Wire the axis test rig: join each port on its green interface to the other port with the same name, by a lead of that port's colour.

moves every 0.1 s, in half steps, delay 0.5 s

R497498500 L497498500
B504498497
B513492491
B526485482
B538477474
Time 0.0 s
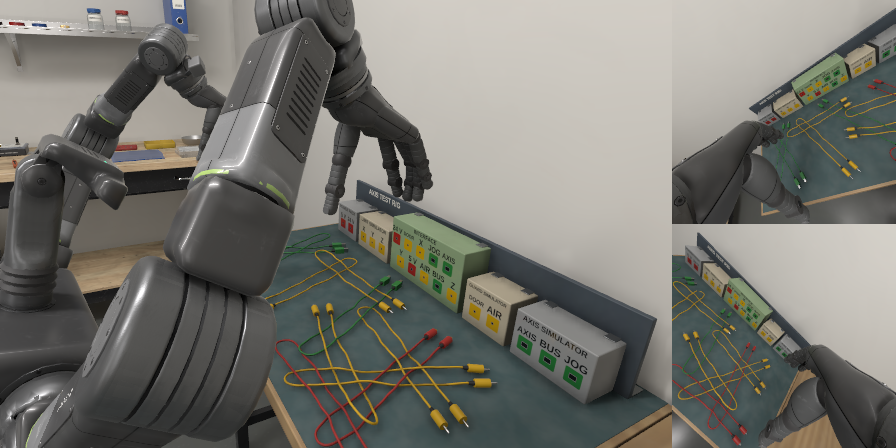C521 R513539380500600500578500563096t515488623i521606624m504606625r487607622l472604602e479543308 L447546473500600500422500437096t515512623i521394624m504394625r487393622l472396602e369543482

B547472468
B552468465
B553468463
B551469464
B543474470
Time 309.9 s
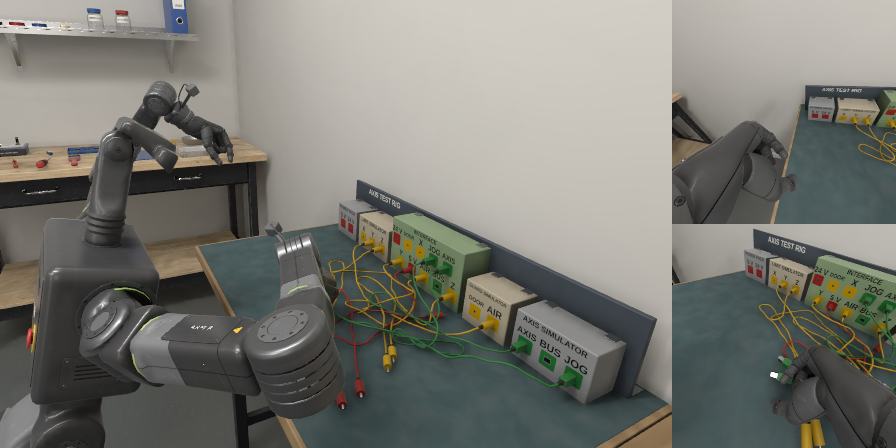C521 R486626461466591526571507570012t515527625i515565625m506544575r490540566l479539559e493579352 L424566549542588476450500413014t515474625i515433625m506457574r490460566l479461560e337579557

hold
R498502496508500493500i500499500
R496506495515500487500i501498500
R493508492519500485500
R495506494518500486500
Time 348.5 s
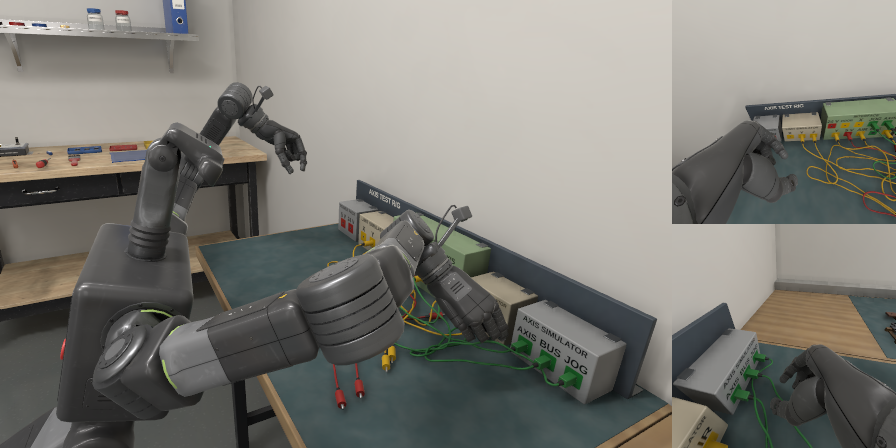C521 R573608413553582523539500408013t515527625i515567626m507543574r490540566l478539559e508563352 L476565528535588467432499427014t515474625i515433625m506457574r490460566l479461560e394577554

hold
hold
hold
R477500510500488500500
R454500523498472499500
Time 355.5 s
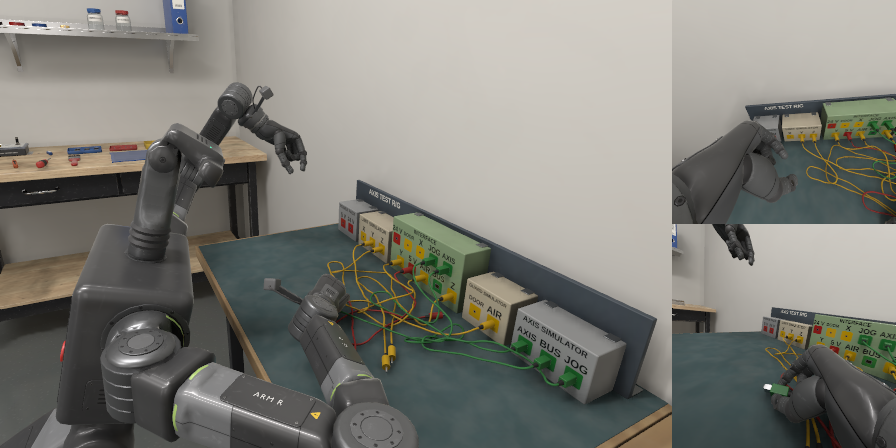C521 R492628467477571567550449570004t517533624i516557626m507545563r490542556l478542551e515607342 L476565527535588467432499427014t515474625i515433625m506457574r490460566l479461560e394578554

R496496495483500512500t500496500i500502499
R495498494490500507500t500496500i500502500
R495496491495500504500
R494496488495500504500t499500500i499503500m500499505r500500503l500498503
R493496487
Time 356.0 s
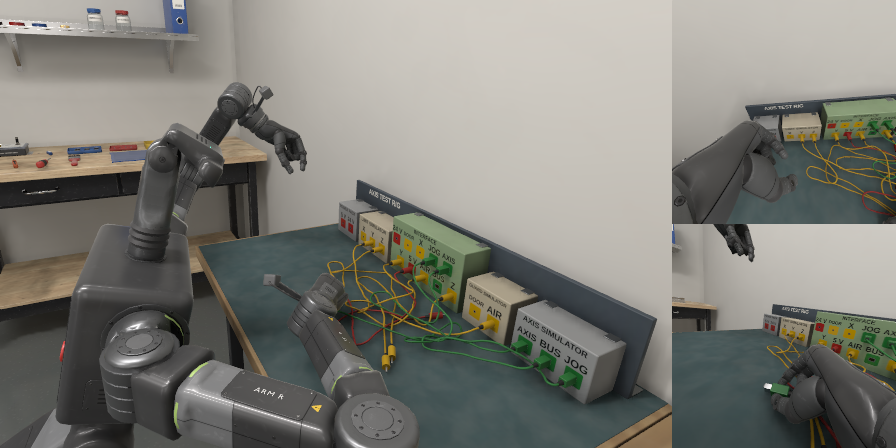C521 R492628467474574562552457574005t517532624i516560626m507545563r490542556l478542551e516602344 L476565527535588467432499427014t515474625i515433625m506457574r490460566l479461560e394578554

R491496488496500502500t499502500m500499503l501499502
R491498488m500499503r500498503l500500502
R491498488i500499500m500500502l501500502
R491500488m500500502r500500502
R495500491m500501502r500500501
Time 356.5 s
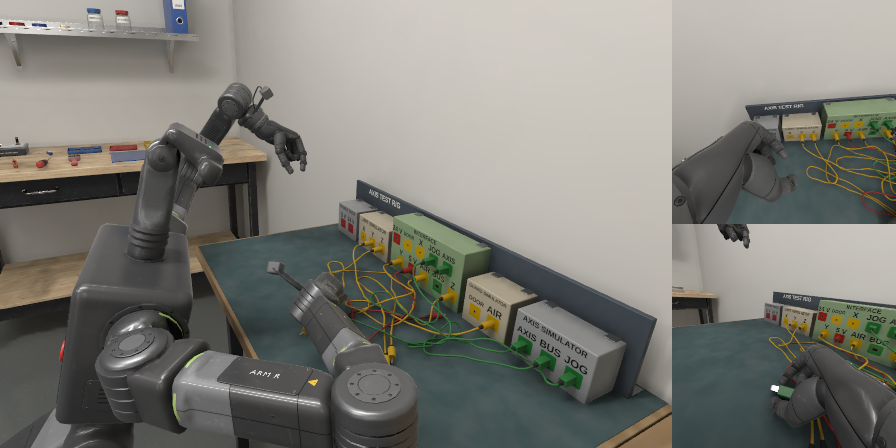C521 R490628465468577555555468577011t517527624i516563625m507545564r490542557l478541552e515593345 L476565527535588467432499427014t515474625i515433625m506457574r490460566l479461560e394578554

Rl500500501
hold
hold
Ri500499500
R498500496
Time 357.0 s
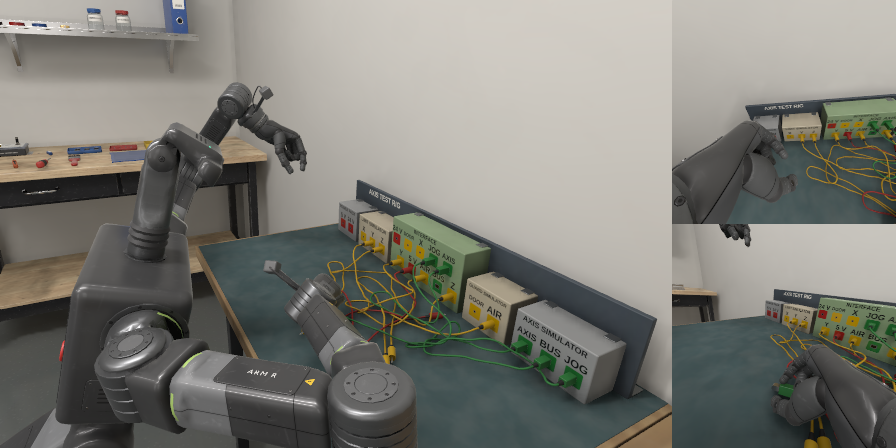C521 R489628463468578553555470578010t516529624i515565625m507543568r490540561l478540555e515592343 L476565527535588467432499427014t515474625i515433625m506457574r490460566l479461560e394578554

R496498495
R495498494
R495498494
R495498494
R496494495
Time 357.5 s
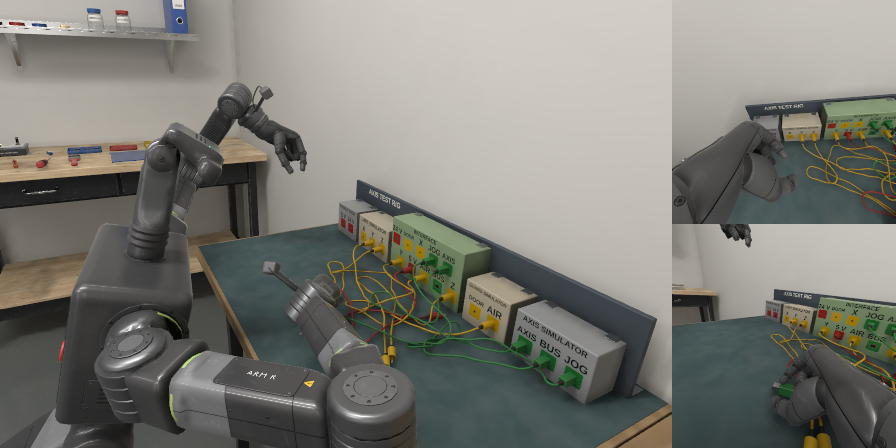C521 R488628462468578553555470578010t516529624i515564625m507544570r490540562l478540556e515592342 L476565527535588467432499427014t515474625i515433625m506457574r490460566l479461560e394578554

R498490496i500498500
R500488497
R505480496499500502500t500497500i500503500m499500502r500500502l500500501
R515470494496498502500t499497500l501499502
R527466491491498505500t499498500m500500502r500500502l501499503e479418491
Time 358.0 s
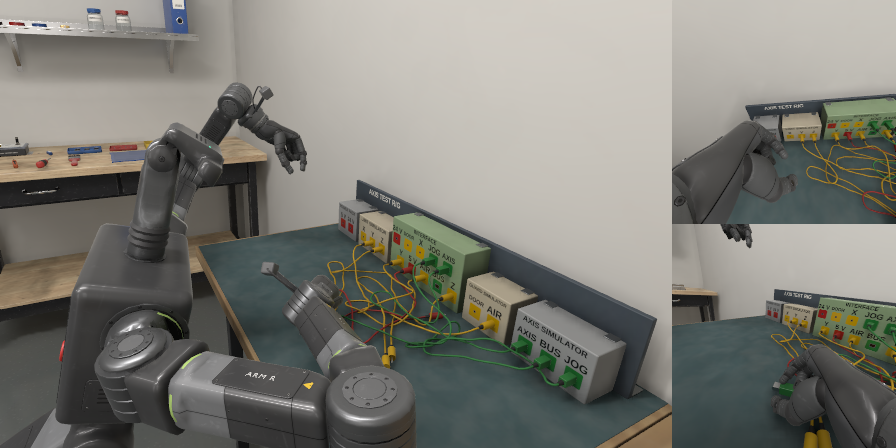C521 R488628462468578553555470578010t516529624i515565626m507544570r490540562l478540556e514592342 L476565527535588467432499427014t515474625i515433625m506457574r490460566l479461560e394578554

R538474487484496511500m500500502r500500502l500500502e469398494 Le504502501
R548480484482498514500r500500502l500500501
R552482485483498512500
R548484484484498511500m500500501
R537488485488498509500
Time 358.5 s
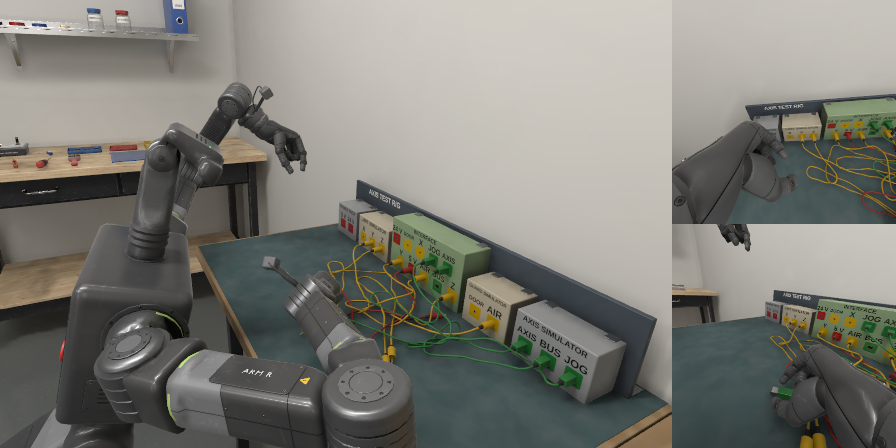C521 R488625461467578553555471578011t516528624i515565625m506544571r490540563l478540557e513588341 L476565527535588467432499427014t515474625i515433625m506457574r490460566l479461560e394578554

R519494489494498505500
hold
R500498497
hold
hold
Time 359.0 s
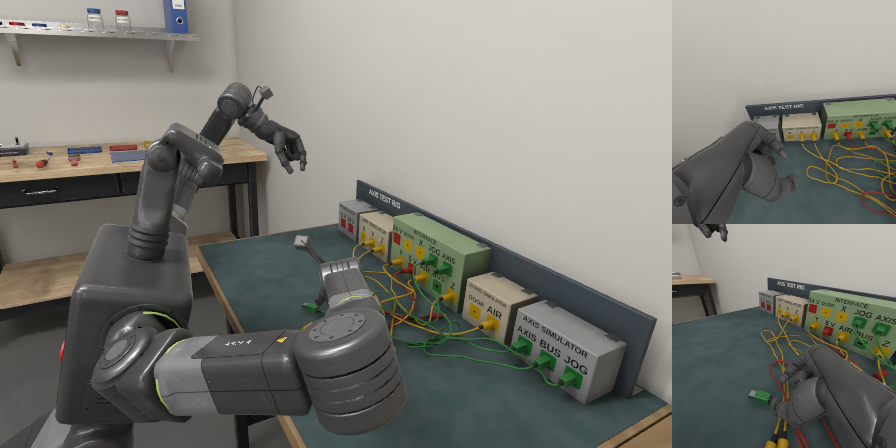C521 R499620458459581542556485582014t515527624i515567625m506544574r490540566l479539559e508572340 L476565527535588467432499427014t515474625i515433625m506457574r490460566l479461560e394578554

hold
hold
R477506510500498500500
R456518521
R445534528500496500500e505468549
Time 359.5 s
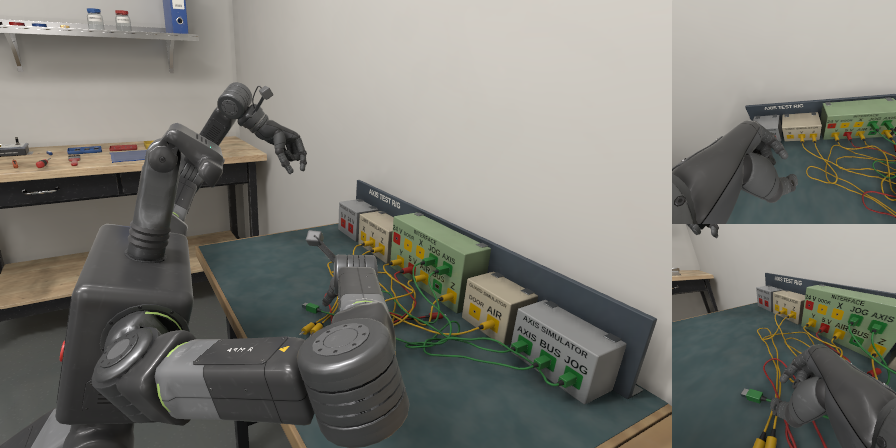C521 R502619456456581538555490583014t515527624i515567625m506544574r490540566l479539559e509574339 L476565527535588467432499427014t515474625i515433625m506457574r490460566l479461560e394578554

R453542525500496500500
R468544516500496500500
R484536505
R496522499
hold
hold
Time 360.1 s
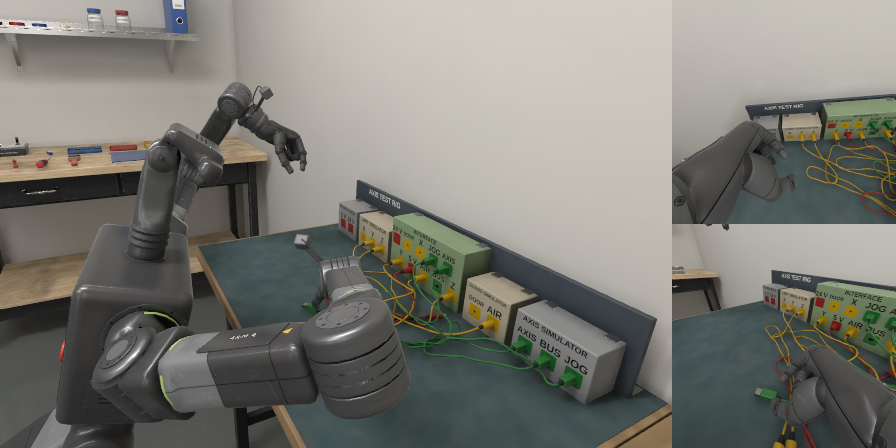C521 R495624460456581537553491584014t515527624i515567626m506544574r490540566l479539559e509571344 L476565527535588467432499427014t515474625i515433625m506457574r490460566l479461560e394578554

Rt498500501i500497500
Rt498502501i500495500
Ri500495500
Rt497503500i500494500
Rt497504500i500494500
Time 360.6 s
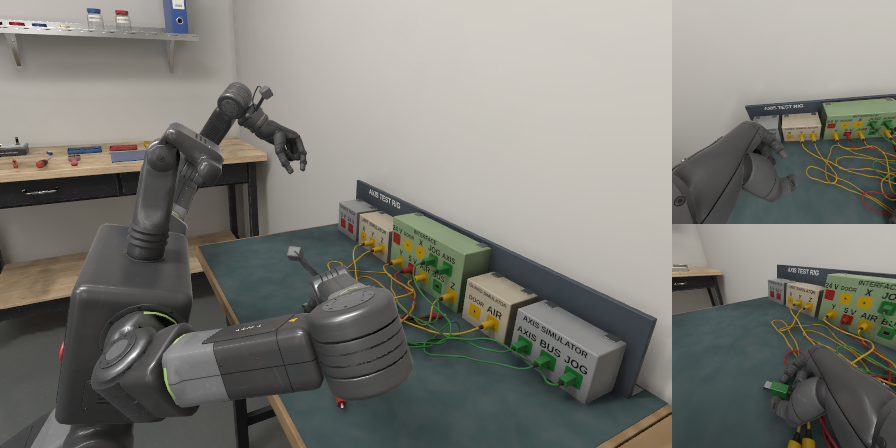C521 R492630462455581537552490585012t517528624i515567626m506544574r490540566l479539559e511570349 L476565527535588467432499427014t515474625i515433625m506457574r490460566l479461560e394578554

Rt497504500i501494500
R500504497t497500500i500498500
Rt497505498i501492497m500500499r500500499
Rt498511496i502486494m500500497r500500497l500500497
Rt498516495i503482493l501500497
Rt499516495i503484494m500500497r500500497
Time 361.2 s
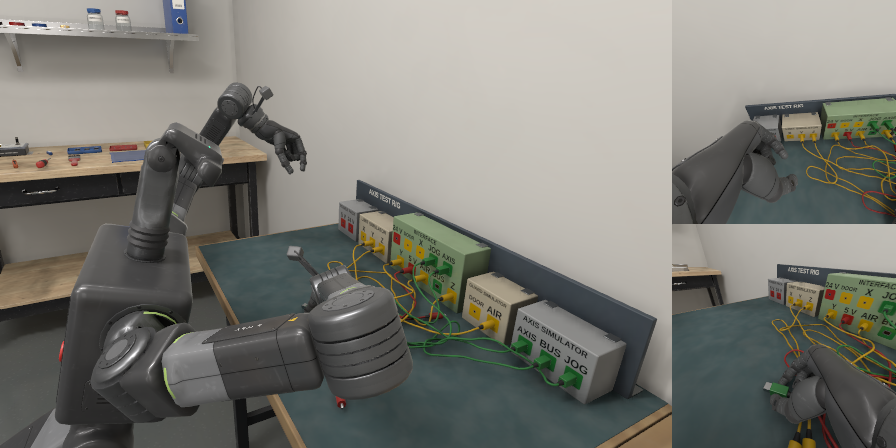C521 R492630462455581537552491585005t518531624i516560626m506544574r490540566l479539559e511570349 L476565527535588467432499427014t515474625i515433625m506457574r490460566l479461560e394578554

Rm500500497r500500497l501501498
Rm500500497l500500498
Rm500500497r500500497l500500498
Rm500500497r500500497l500500498
hold
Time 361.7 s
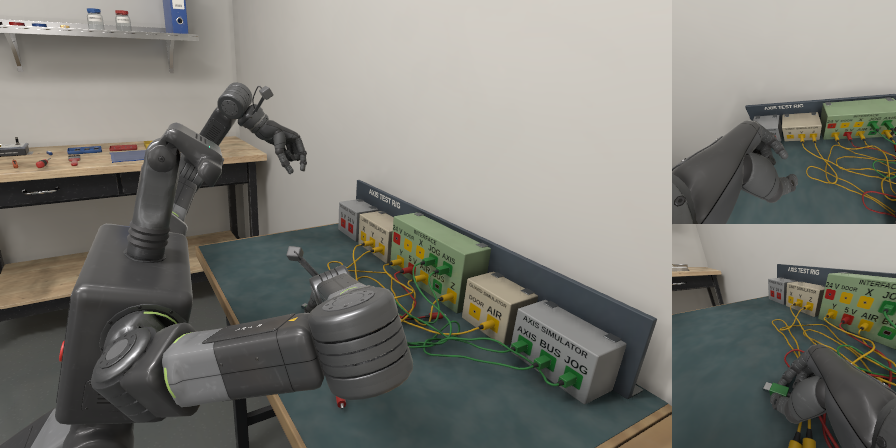C521 R492630462455581537552491585003t518533624i516557625m506544572r490540563l479539557e511570349 L476565527535588467432499427014t515474625i515433625m506457574r490460566l479461560e394578554

R502490497m500500497r500501498l500501498
R507470498e490482497
R514450498500512497500t499513496i502486495m500500497e483470489
R522444494500532497500t500508498i501491497m500501498r499501499l500501499e482476484
R532446492500548500500t500506498i501493497e483480482
R545460491500560500500r499501499
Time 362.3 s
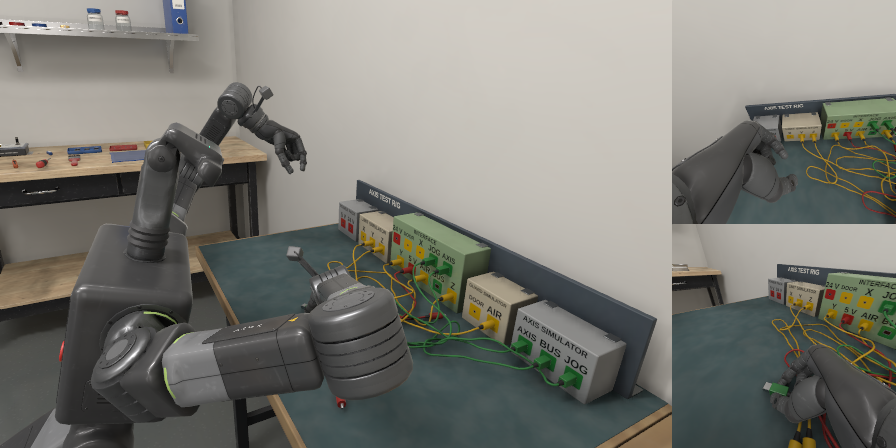C521 R492630462455581537552491585003t518533624i516557625m507544567r491540559l479540553e511570349 L476565527535588467432499427014t515474625i515433625m506457574r490460566l479461560e394578554

R553472493500570500500t500509497i501491497r500502499
R556484496500576500500t500509498i500493498
R555490497501578498500t501510497i501491497e502478552
R550496498501578498500t501511497i502488496e501468571
R547500498500578500500t501513496i502487495e497464586
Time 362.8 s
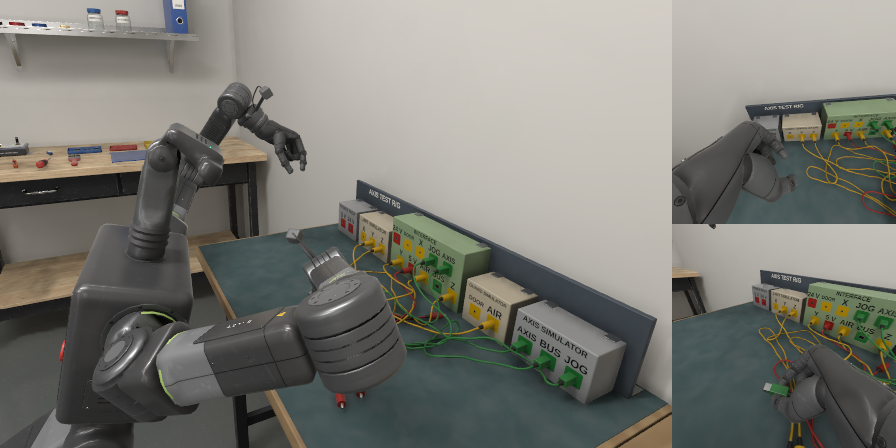C521 R496620462463582543566491574004t517532624i516558625m507545563r490541557l478541551e507565346 L476565527535588467432499427014t515474625i515433625m506457574r490460566l479461560e394578554

R546502500500578500500t501514496i503485495e495468598
R549506502499578502500t501516495i503484494e491472607
R550506503498578499500e490480611
R551508506497578500500e494498609
R551510509498578499500e505528608
